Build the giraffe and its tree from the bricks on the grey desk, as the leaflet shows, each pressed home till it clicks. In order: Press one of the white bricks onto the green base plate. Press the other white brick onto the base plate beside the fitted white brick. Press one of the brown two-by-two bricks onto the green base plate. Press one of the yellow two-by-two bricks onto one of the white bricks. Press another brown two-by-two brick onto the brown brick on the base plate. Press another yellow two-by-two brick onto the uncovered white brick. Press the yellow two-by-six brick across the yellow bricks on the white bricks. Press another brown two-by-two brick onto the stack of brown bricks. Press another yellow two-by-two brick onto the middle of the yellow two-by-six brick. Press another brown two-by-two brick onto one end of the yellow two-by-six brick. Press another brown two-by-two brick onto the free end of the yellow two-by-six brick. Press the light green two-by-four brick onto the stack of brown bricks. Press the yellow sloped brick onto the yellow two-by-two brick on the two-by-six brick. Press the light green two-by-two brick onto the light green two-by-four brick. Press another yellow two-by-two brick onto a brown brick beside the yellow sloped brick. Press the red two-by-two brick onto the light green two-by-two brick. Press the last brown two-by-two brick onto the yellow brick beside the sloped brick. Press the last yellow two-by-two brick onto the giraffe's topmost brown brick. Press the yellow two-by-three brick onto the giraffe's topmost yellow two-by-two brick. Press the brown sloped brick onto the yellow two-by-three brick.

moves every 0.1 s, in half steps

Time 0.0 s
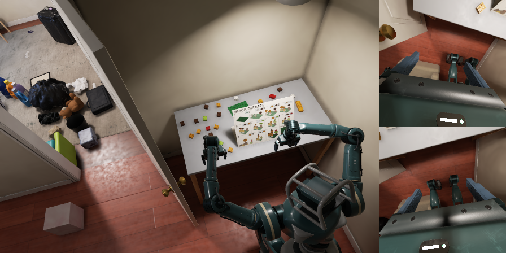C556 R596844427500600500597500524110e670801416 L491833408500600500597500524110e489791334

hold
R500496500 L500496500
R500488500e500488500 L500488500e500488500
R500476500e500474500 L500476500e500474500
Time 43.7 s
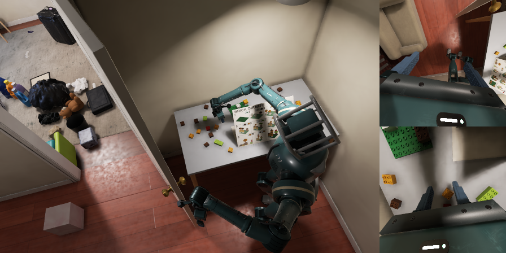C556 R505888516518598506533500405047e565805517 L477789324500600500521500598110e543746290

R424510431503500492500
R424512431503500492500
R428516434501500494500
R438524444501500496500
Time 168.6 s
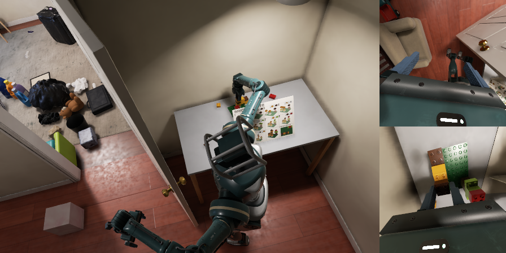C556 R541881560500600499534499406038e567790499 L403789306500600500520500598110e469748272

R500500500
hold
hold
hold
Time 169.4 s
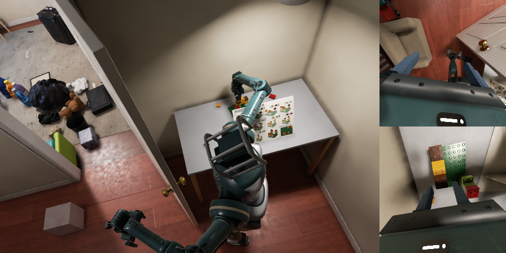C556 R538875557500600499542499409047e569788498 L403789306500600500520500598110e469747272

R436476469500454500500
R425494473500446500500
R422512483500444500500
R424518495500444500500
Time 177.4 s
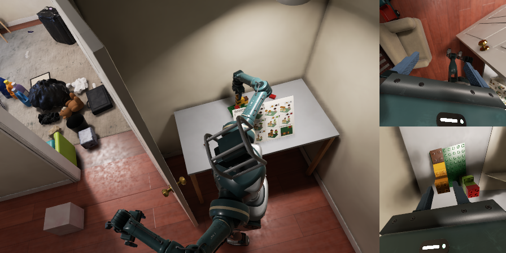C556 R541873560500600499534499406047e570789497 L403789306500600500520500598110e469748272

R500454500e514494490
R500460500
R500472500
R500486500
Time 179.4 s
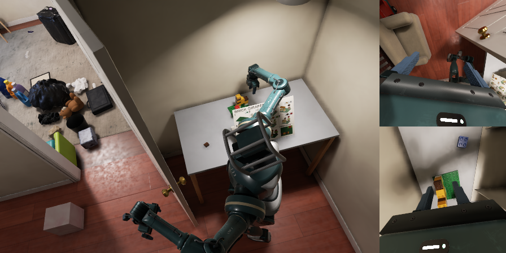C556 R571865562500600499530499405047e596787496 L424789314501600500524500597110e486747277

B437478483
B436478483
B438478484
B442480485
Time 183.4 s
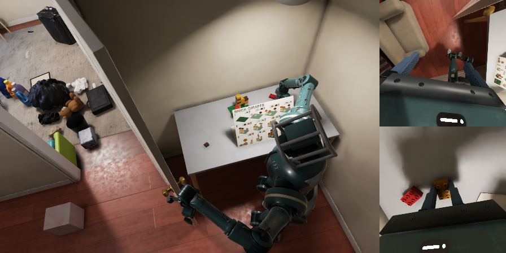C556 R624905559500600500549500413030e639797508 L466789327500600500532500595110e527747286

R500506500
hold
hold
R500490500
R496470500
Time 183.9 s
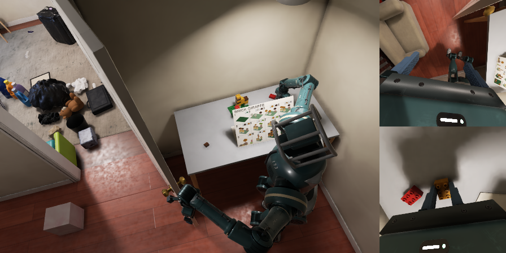C556 R624904559500600500549500413030e639797508 L466789328500600500532500595110e527747286

R486436499500502500500
R474412499500504500500
R454406500500504500500
R434414501500506500500
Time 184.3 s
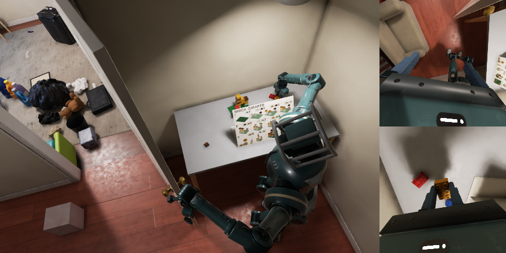C556 R617887559500600500547500412030e646791503 L466789327500600500532500595110e527747286

R418424500500506500500
R410434502500506500500
R404444502500506500500
R398452501
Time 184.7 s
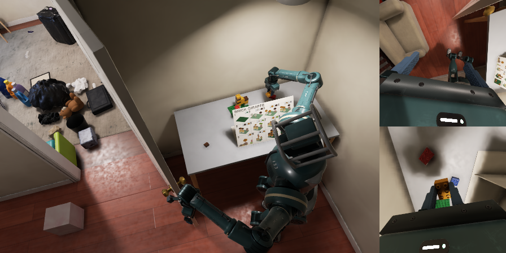C556 R598874559500600500543500410030e644790505 L466789327500600500532500595110e527747286

R396458501498506500500
R396462499498506502500
R394466501500506502500
R394468501500506500500
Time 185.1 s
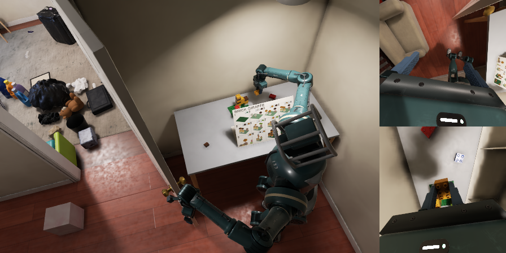C556 R576866559500600499539500408030e634794510 L466789327500600500532500595110e527747286

R392472501500506500500
R390476501500506500500
R390482501
R392490501500504502500
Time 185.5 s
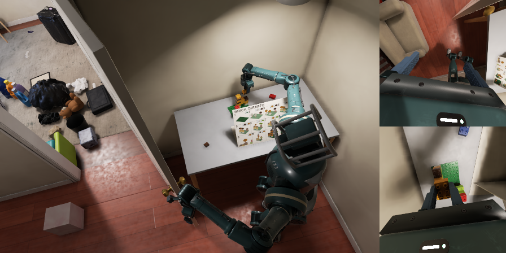C556 R553861559500600499536499407030e617800515 L466789327500600500532500595110e527747286

R408504502e420514506
R430514501502502500500
R462516502502502500500
R486516499
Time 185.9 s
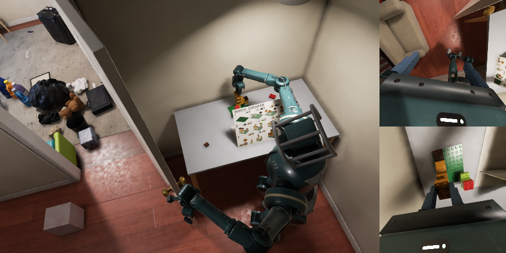C556 R541863559500600499534500406030e603803516 L466789327500600500532500595110e527747286

R500512502
R502508500
hold
hold
R500502500
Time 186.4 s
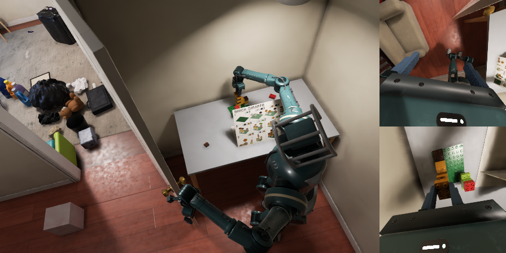C556 R541865559499600499534500406030e603803516 L466789327500600500532500595110e527747286

hold
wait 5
R500498500
hold
hold
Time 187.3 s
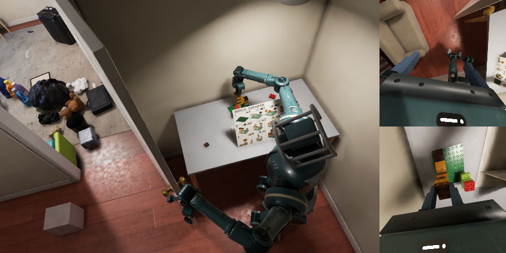C556 R541865559499600499534500406030e603804516 L466789327500600500532500595110e527747286

hold
R498512498
R498520496500498498500
R498522498
R500514500
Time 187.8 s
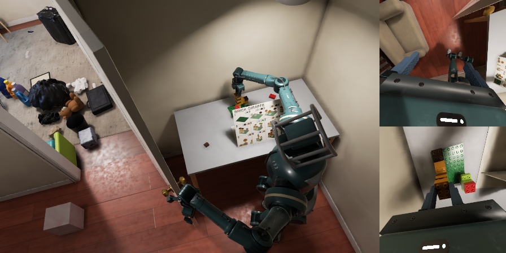C556 R541868559500600499535499406030e602804516 L466789327500600500532500595110e527747286

R500510500
R500506500
R500504500
hold
R500504500
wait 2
R500510500
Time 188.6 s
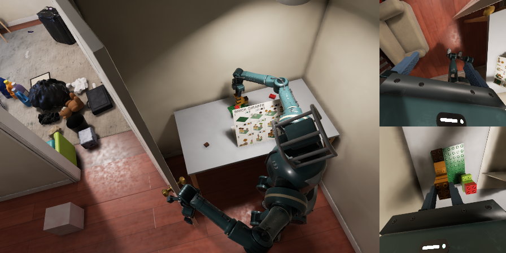C556 R541869559500600500535499406030e602805515 L466789327500600500532500595110e527747286

R500518500
R500522500
R500526500
R500524500
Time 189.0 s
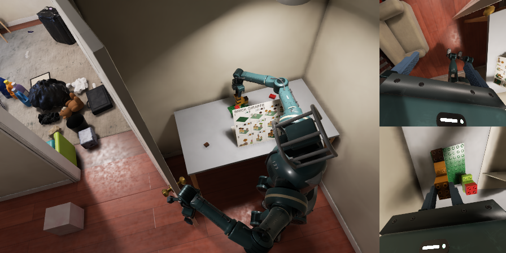C556 R541870559500600500535500406030e601805515 L466789327500600500532500595110e527747286

hold
R500512500
R500502500498500498517
R500498500
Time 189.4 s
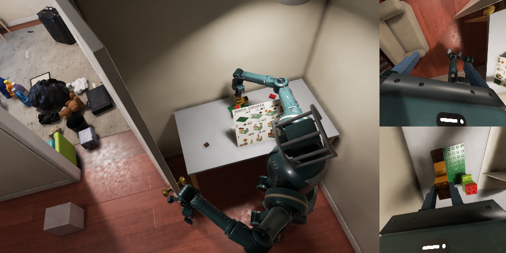C556 R541870559501600499535499406035e601805515 L466789327500600500532500595110e527748286

hold
hold
hold
hold
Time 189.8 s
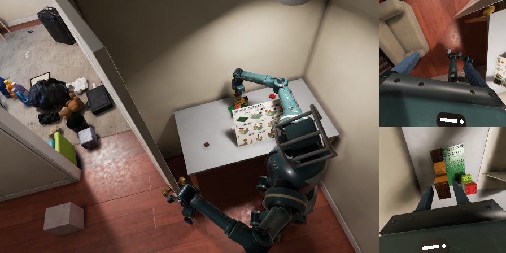C556 R541870559501600499535499406047e601805515 L466789327500600500532500595110e527747286

R500484500
R496468496500502502500
R469462483500510502500
R440468465500520500500
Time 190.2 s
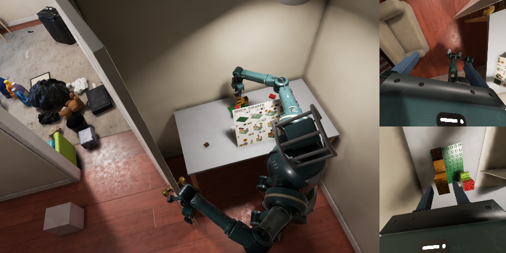C556 R539865558500600499532499405047e601804516 L466789327500600500532500595110e527747286

R416482448500526500500
R411496440500530500500
R413506434500532500500
R415510432500534500500
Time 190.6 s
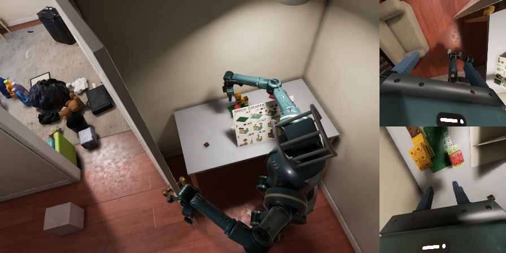C556 R521863545500600499512499401047e590805514 L466789327500600500532500595110e527747286

R419512428502536500500
R421514424502538500500
R424516420500538502500
R428518419500538502500e445506479
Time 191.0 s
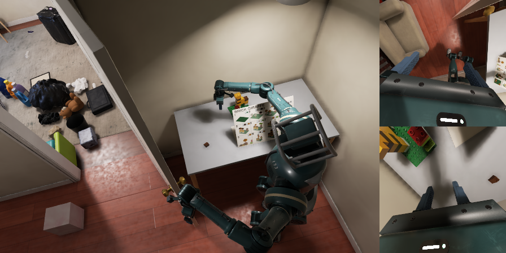C556 R505865530500600500486500401047e578808510 L466789327500600500532500595110e527747286

R432522417500538500500
R436522415500538500500
R438526415500538500500
R442528413500538502500
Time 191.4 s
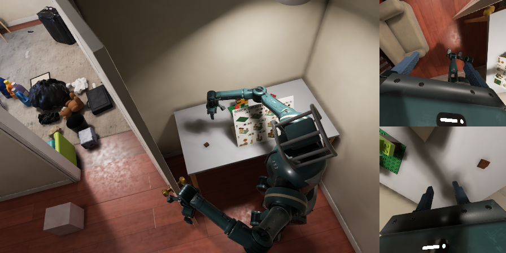C556 R491870512500600500459500409047e566810505 L466789327500600500532500595110e527747286

R446532409500538500500
R450534410500538500500
R454540410500536500500
R460546410500534500500
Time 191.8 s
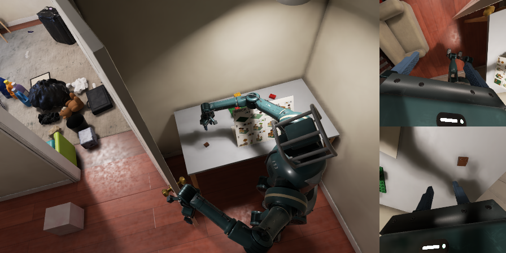C556 R481877493500600500437500423047e556814497 L466789327500600500532500595110e527747286

R466558414502532500500
R472566423502530502500
R480568445500524502500
R491564468500516500500
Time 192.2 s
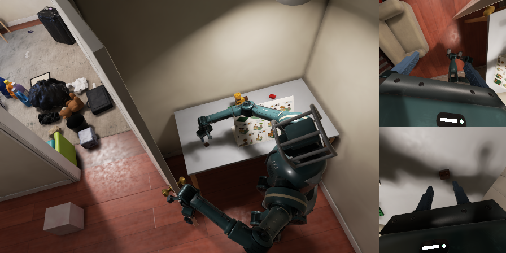C556 R475890477500600500422500438047e549821487 L466789327500600500532500595110e527747286

R497548488500508500500
R498528498
R500512502
R502506500
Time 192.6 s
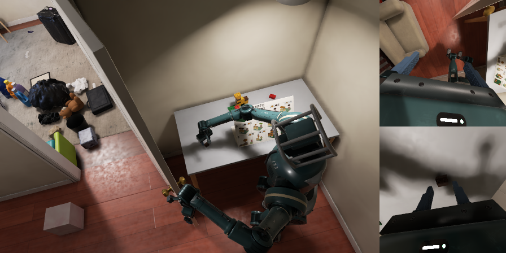C556 R474897476500600500420500441047e548824484 L466789327500600500532500595110e527747286

R500502500
hold
hold
hold
R502512500
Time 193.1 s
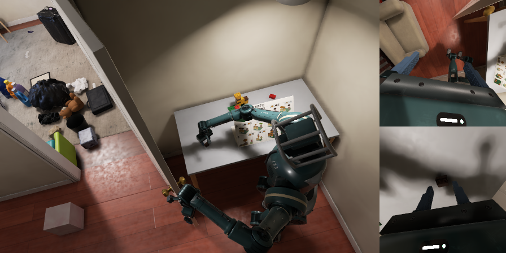C556 R474897476500600500420500440047e548824484 L466789327500600500532500595110e527747286

R504524498
R504534498
R502534498500500498460
R500528500500500498460
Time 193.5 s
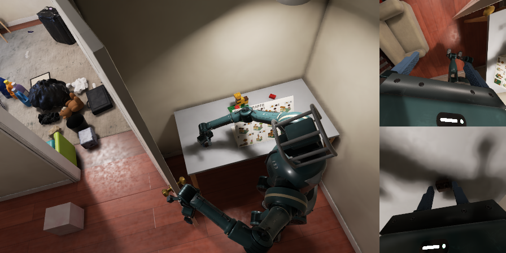C556 R475904475501600500420501440040e547827481 L466789327500600500532500595110e527747286

R498516500500500500460
R500508500500500502464
hold
hold
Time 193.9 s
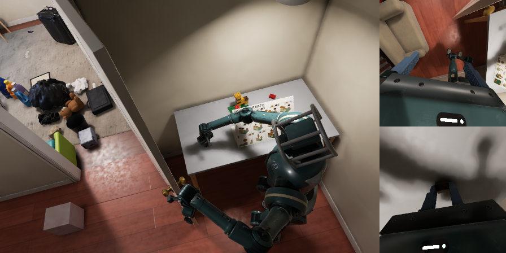C556 R475905476500600500420500440030e547827481 L466789327500600500532500595110e527747286

R502488500
R502468504500496500500
R503434516500486500500
R509412532498478500500
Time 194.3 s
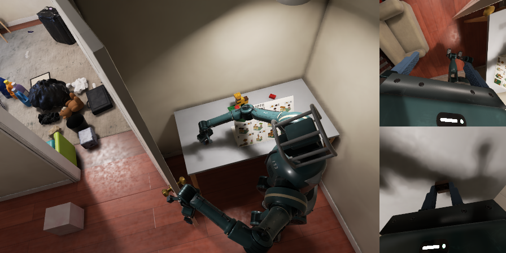C556 R475896478500600500424500435030e548824484 L466789327500600500532500595110e527747286

R518408553498472500500
R525418569500470498500
R532430580500468498500
R538438586500466500500
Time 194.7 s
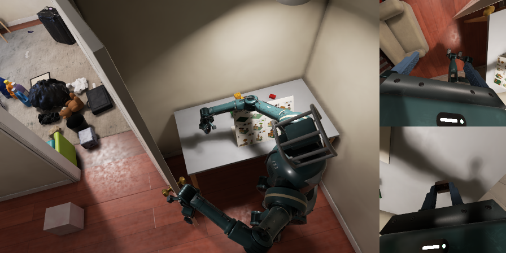C556 R481880492500600500440500420030e555816495 L466789327500600500532500595110e527747286

R546446588500464500500
R550452590500464500500
R554458591500464500500
R558462589500464500500
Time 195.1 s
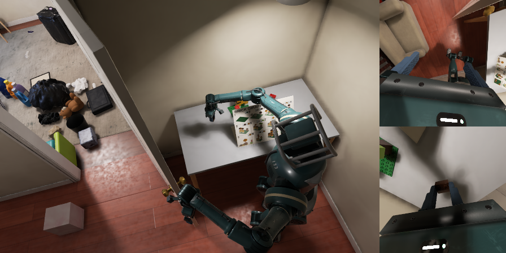C556 R491870511499600500463500407030e566810504 L466789327500600500532500595110e527747286

R562464589500462500500
R566466587498462500500
R570470585500462500500
R572474581500462498500
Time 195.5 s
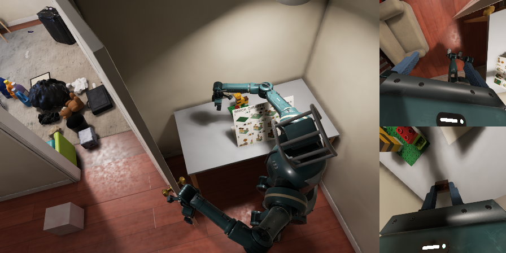C556 R505863529499600500489500401030e578806511 L466789327500600500532500595110e527747286

R577476578500464498500
R579476578500464500500
R583478576500466500500
R587482572500466500500
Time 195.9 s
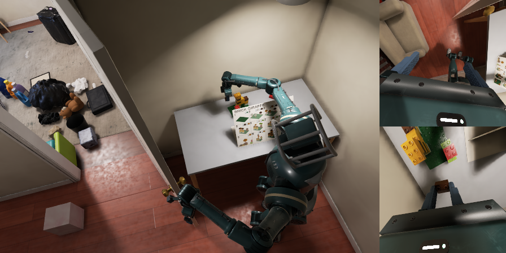C556 R522858545499600499514499401030e590804514 L466789327500600500532500595110e527747286

R591488568500468500500
R591494562500472500500
R580504552500478500500
R562514537500484498500
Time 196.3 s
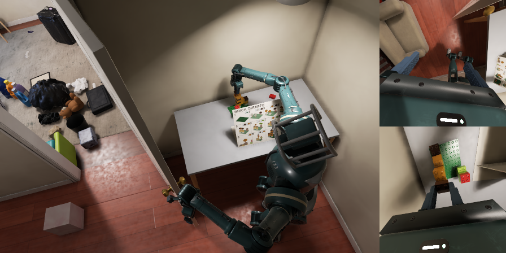C556 R539858558499600499532500405030e602802516 L466789327500600500532500595110e527747286

R535518520500490498500
R512516507
R500510500
R498506498
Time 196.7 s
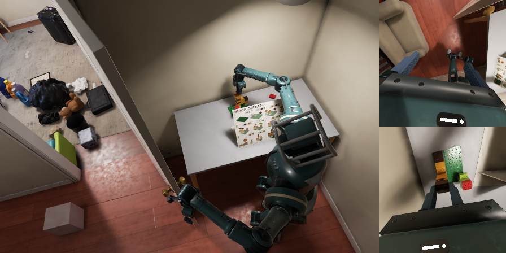C556 R542861559500600499535499406030e604802516 L466789327500600500532500595110e527747286

R500504500
hold
R500502500
hold
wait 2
